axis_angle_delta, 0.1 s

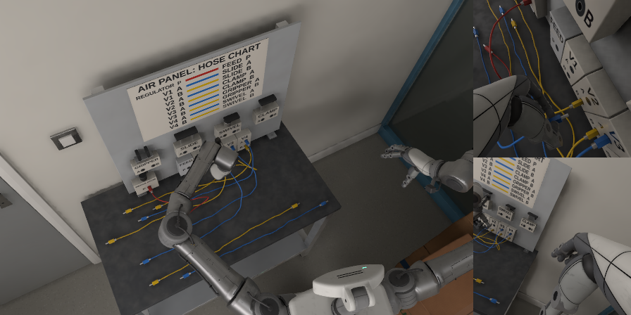R 456 -298 396, 16 24 -96, 94 27 23, 104, tips 9 -10 133, 25 112 135, 6 113 135, -11 113 131. L 723 248 108, 48 -50 -72, 20 -74 64, 0, tips 18 -40 122, 19 -62 122, 7 -49 68, -11 -46 60. Base. Camera -90 383 1598, 49 -11 -87, -17 -98 2

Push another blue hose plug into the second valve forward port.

right position: 0.0 0.0 0.0; index: 0.0 0.0 0.0; middle: 0.0 0.0 0.0; ring: 0.0 0.0 0.0
left position: 1.8 0.9 -0.5; rotation: -0.37 0.18 0.91 2.7; thumb: 0.1 -1.6 -0.7; index: 0.3 1.5 -0.8; middle: 0.0 0.0 0.0; ring: 0.0 0.0 0.0
